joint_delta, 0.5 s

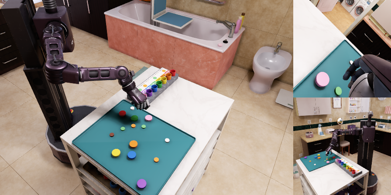R joints 87 85 -95 93 -123 60 -119, 464 -517 88, 0 0 -100, 74 -67 0, 21, tips 13 15 90, 14 61 91, 5 37 62, -8 34 55, -18 33 49. Torso joints 621. Base. Camera 365 -1249 823, 13 73 -67, 99 -16 1

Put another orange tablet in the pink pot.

R434546463473475401545499t501501500i500501500m500500501r500500500l500500500
